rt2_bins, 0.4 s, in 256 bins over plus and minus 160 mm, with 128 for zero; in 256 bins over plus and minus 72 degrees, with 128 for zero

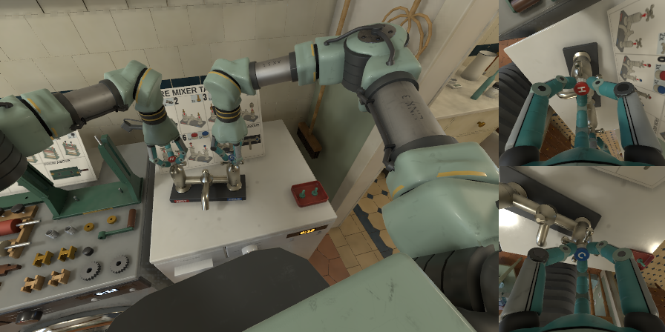R 524 -147 1022, 0 0 -100, -41 -91 0, 18, tips 0 -17 146, 15 8 146, -14 9 146. L 585 23 1022, 0 0 -100, 100 2 0, 18, tips 0 17 146, 15 -9 146, -15 -8 146. Base. Head -22 49. Camera 101 -30 1484, 61 -25 -75, -38 -93 0

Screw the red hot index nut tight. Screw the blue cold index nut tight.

0 128 128 128 128 128 45 249 128 128 128 128 128 128 128 128 128 128 128 128 128 128 45 249 128 128 128 128 129 127 128 128 128 128 128 128 128 128
